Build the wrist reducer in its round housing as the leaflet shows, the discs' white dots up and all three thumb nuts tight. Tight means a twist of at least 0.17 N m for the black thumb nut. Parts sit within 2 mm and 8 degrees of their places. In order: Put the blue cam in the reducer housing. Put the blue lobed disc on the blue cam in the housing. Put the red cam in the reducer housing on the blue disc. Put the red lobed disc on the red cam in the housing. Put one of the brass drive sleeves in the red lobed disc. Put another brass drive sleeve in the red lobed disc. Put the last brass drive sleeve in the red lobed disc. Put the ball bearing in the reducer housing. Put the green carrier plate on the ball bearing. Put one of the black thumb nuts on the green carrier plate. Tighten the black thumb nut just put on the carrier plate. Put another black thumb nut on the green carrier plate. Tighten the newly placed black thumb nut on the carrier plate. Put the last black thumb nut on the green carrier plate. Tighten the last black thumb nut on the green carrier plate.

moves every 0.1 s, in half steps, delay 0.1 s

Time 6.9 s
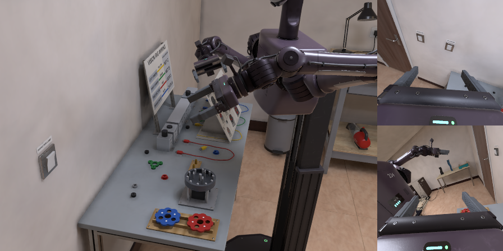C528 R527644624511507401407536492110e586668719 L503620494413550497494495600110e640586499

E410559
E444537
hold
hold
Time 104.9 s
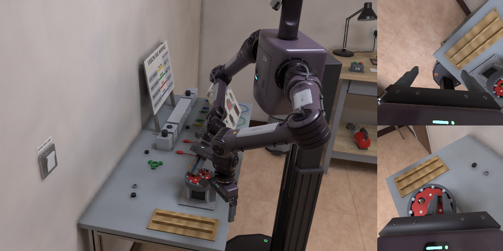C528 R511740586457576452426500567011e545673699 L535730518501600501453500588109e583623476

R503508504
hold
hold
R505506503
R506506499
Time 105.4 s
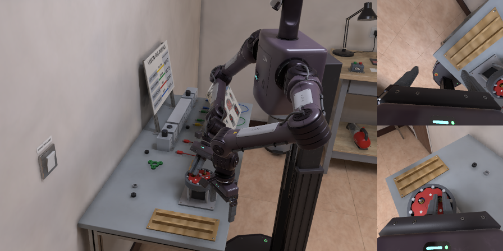C528 R511740586457577452426500567011e545673699 L535730518501600501453500588109e583623476

R506508499
R506508497
R505506495
R503506495
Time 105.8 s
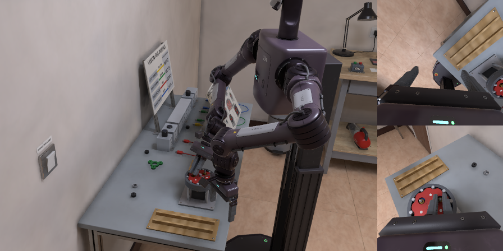C528 R511740586457577453426500567011e545673699 L535730518501600501453500588109e583623476

R503506493
R500506492
hold
R499504492
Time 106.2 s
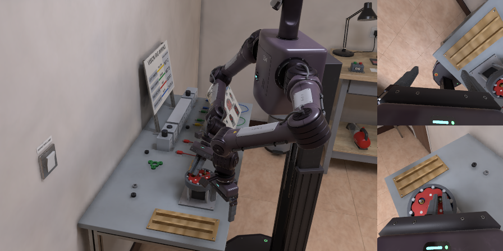C528 R511740586457577453426499568011e545674698 L535730518501600501453500588109e583623476

R499504494
R499504496
R500504500498500500500
R500504502500502500500
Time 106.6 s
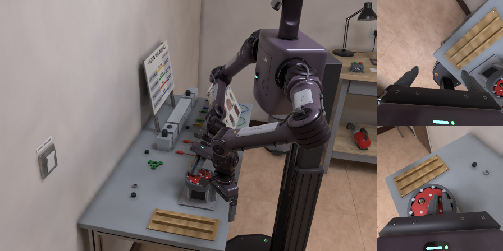C528 R511740586457577453426500567011e545673698 L535730518501600501453500588109e583623476

R501504504
R503504506
hold
R503506507
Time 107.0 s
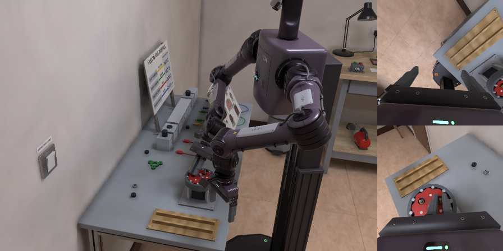C528 R511740586457577453427500568011e545673699 L535730517501600501453500588109e583623476

R501506506
hold
R501508508
R500508510
R498508511502500500500
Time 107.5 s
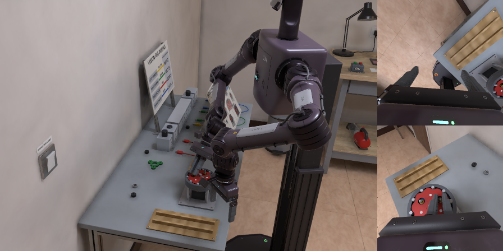C528 R511740586457577453426500568011e545673699 L535730518501600501453500588109e583623476

R500508510
R501508514
R499508514
R499508516
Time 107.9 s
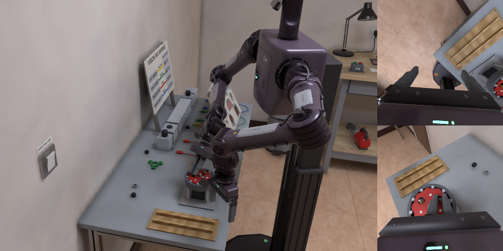C528 R511740586457576452426501567011e545673700 L535730517501600501453500588109e583623476

R501508518
R504508522
R504510520
R505510513504500499500
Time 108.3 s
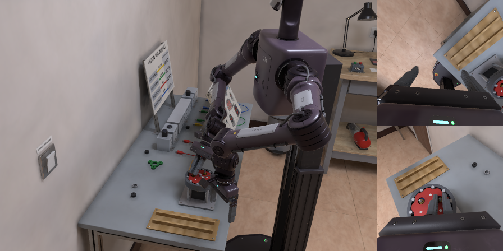C528 R511740586457576451426501567011e545672700 L535730517501600501453500588109e583623476

R504512509
R504514509502500498500
R503514507
R503514507502500498500
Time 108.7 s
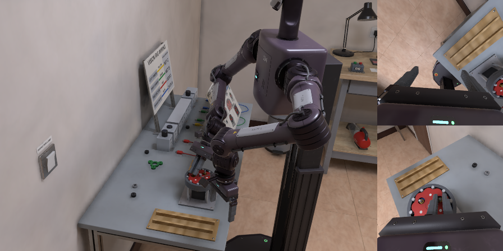C528 R511740586457575450426502567011e545673700 L535730518500600501453500588109e583623476

R503512507
R503512506502500500500
R503510506
R503508506
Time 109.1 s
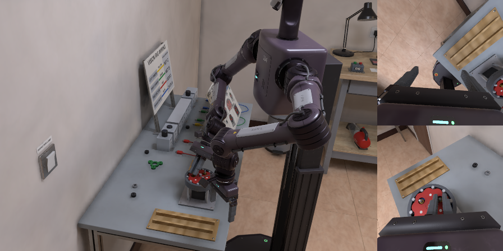C528 R511740586457575450426502567011e545673700 L535730518501600501453500588109e583623476

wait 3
R503506506
R505504507
R508502509
R510500510
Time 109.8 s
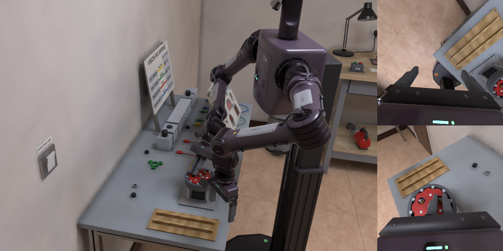C528 R511740586457575450426502567011e545673700 L535730517501600501453500588109e583623476

R512502510
R514506510
R514510510
R514512510
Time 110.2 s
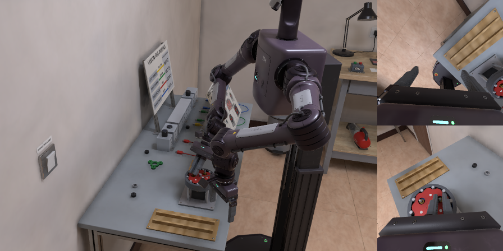C528 R511740586456575450426502567011e545672700 L535730517501600501453500588109e583623476

R512512508
R509512506
R507510505
R505510503
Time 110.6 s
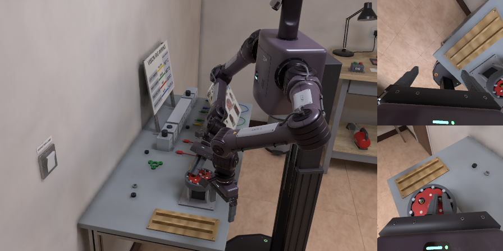C528 R511740586456575450426502567011e545673700 L535730518501600501453500588109e583623476

R503510504
R501510504
R501508504
hold
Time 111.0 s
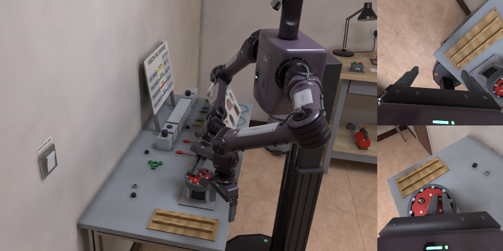C528 R511740586457575450426502567011e545673700 L535730518501600501453500588109e583623476

hold
R502508502
R504506501
R504506499
R504506497
R505506495
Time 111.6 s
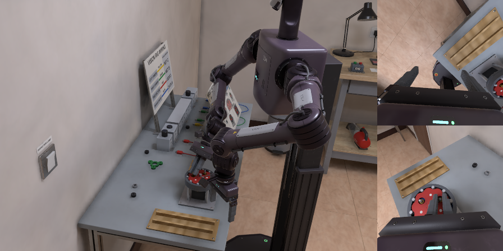C528 R511740586457576451426502567011e545673700 L535730518501600501453500588109e583623476

R505506493
R504506491
R504506489
R503504485
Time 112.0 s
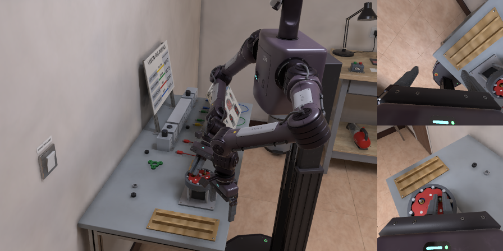C528 R511740586456576452426501568011e545673699 L535730518501600501453500588109e583623476

R501504486
R502500498500500500500
hold
R502500498
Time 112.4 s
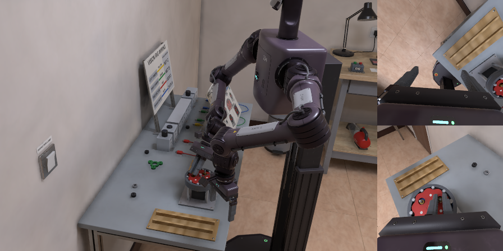C528 R511740586457576452427501568011e545673699 L535730518501600501453500588109e583623476

hold
hold
hold
R502498498
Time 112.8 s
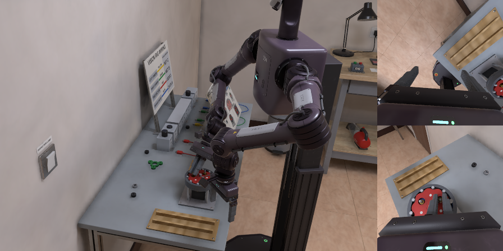C528 R511740586456576452427501568011e545673699 L535730518501600501453500588109e583623476

R502496498502500500500
R502496500
R502496500502500500500
hold
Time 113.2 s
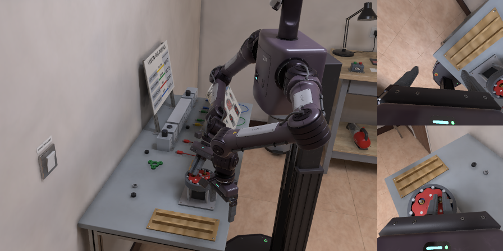C528 R511740586457577454427500568011e545673698 L535730518501600501453500588109e583623476

hold
R502500500
R502502502
R502504502
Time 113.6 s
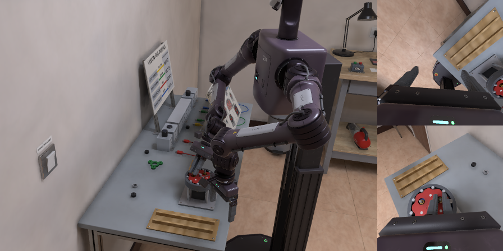C528 R511740586457577454427500568011e545673698 L535730518501600501453500588109e583623476

R502506500
R502504500498500500500
hold
hold
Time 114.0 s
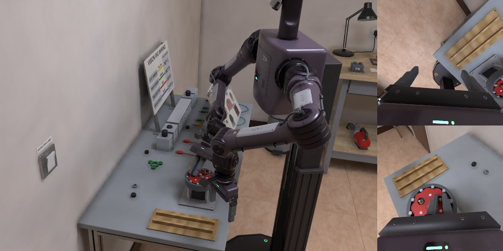C528 R511740586457577454427500568011e545673698 L535730518501600501453500588109e583623476

R502500500500500500510
R502500500500500500508
hold
hold
hold
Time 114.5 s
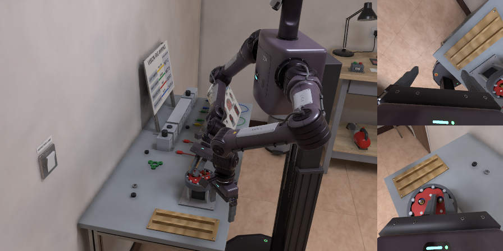C528 R511741586457577454427500568019e545674698 L535730518501600501453500588109e583623476

hold
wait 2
R503490504
R503482504
R500472502
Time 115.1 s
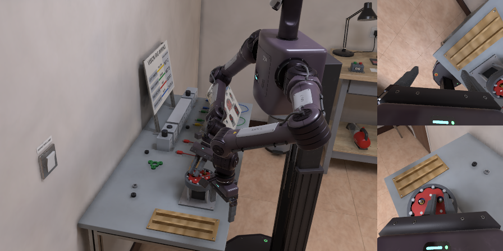C528 R511739586457577454427500568019e545673699 L535730518501600501453500588109e583623476

R494466503500500500521
R475468509500504500500
R452478515500510500500
R429490522500514500500
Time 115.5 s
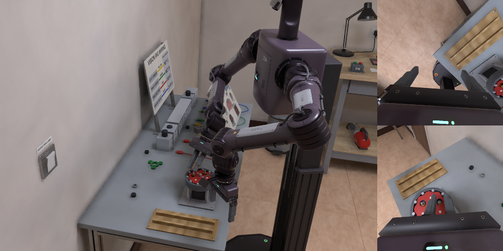C528 R508734587456577454428500569019e544672700 L535730518501600501453500588109e583623476

R411502525500516500500
R401512527500516500500
R397518527500516500500
R398524529500516500500
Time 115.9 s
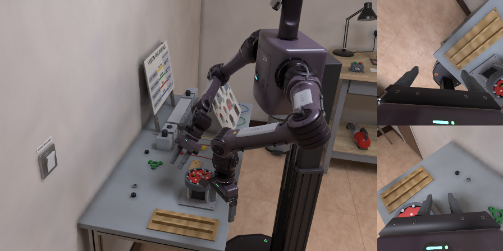C528 R490734591451577460436500577040e542672698 L535730518501600501453500588109e583623476

R398530529500516498500
R402538529500514498500
R406546528500514500500
R415554524500514502500
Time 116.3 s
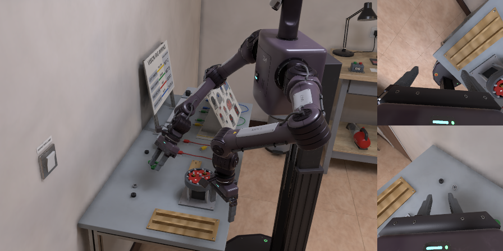C528 R466741597448578466445501584040e537672691 L535730518501600501453500588109e583623476

R429560522500512500500
R454560515500510500500
R477554508
R495538505
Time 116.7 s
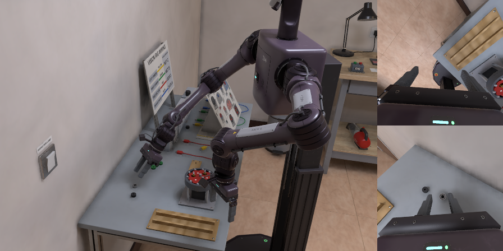C528 R450754602445578471454501589040e533673681 L535730518501600501453500588109e583623476

R501522504
hold
hold
hold
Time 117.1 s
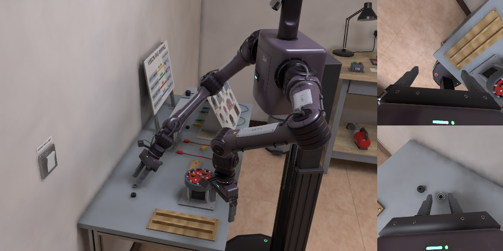C528 R449760602445578471454500589040e533674677 L535730518501600501453500588109e583623476

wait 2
R496504501500502500500
R489512498
R487522496
R491530498
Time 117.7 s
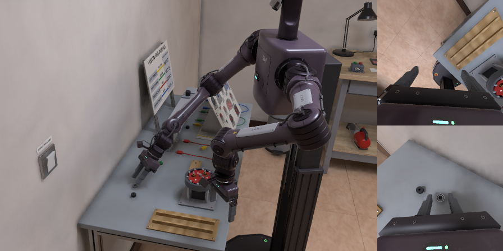C528 R448762602445578472455500589040e532674675 L535730518501600501453500588109e583623476

R496526499
R498516500
R500508502
hold
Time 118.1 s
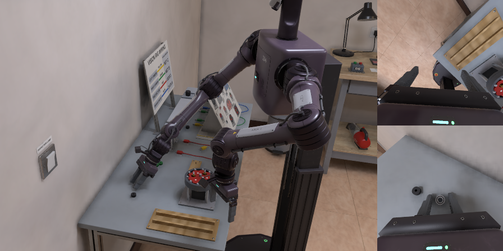C528 R446768601445578472455500589040e532675669 L535730518501600501453500588109e583623476

hold
R503498504502500500460
hold
hold
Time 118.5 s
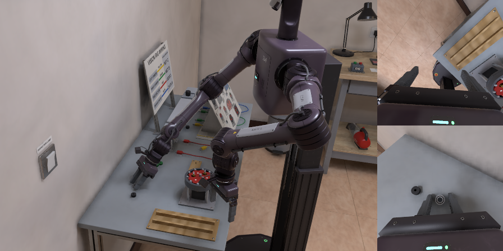C528 R446768601445579472455500589040e532675668 L535730518501600501453500588109e583623476

hold
hold
hold
hold
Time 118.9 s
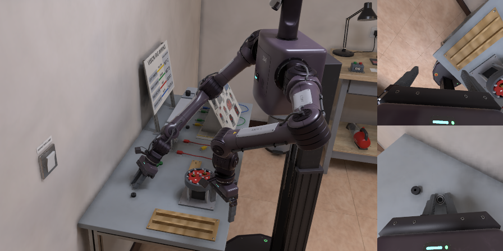C528 R446768601445579472455500589023e532675668 L535730518501600501453500588109e583623476

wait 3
R502490502
R502480502
R506464501498498500500
R516448499498494500500e505496538
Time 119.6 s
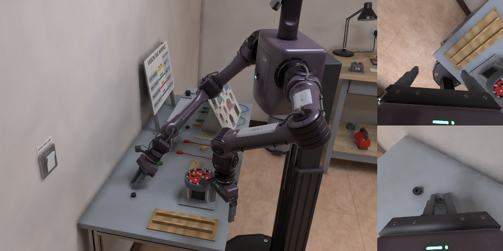C528 R446765601445579472454500589023e532675670 L535730518501600501453500588109e583623476

R533434494500488500500
R553428490500482500500
R573430486500478500500
R584436482500476500500
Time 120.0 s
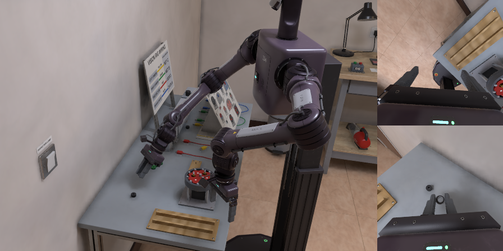C528 R455751599448578466446500584023e533673682 L535730518501600501453500588109e583622476

R592444479500476500500
R598450478500474500500
R600458479500474500500
R602464479500474498500
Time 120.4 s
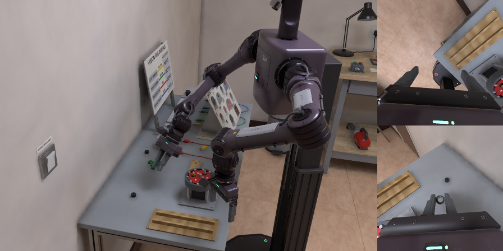C528 R478737593456578456429499570023e538669696 L535730518501600501453500588109e583622476

R606468478498474498500
R606472478498474500500
R604478478500474500500
R602484479500472500500
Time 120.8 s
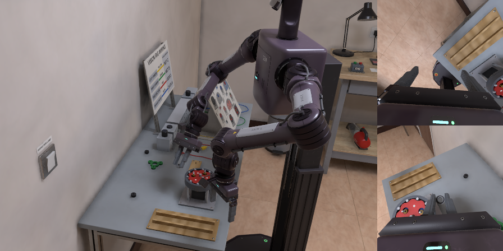C528 R498732589464578449418499557023e540668700 L535730518501600501453500588109e583622476

R590492481500474500500
R575502486500478498500
R553514490500484498500
R532522496500490500500
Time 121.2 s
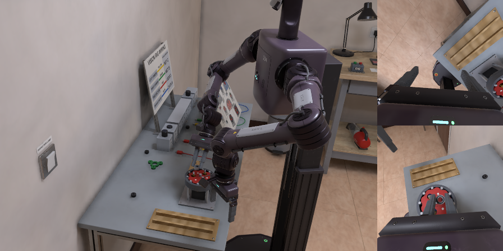C528 R517732585475578443409500541023e542669702 L535730518501600501453500588109e583622476

R514520499
R504514501
hold
hold
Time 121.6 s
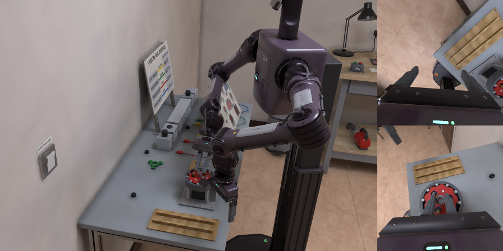C528 R519735584476578443408500539023e543670701 L535730518501600501453500588109e583622476

hold
R500500502
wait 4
R503500504
hold
R503504504502500500500
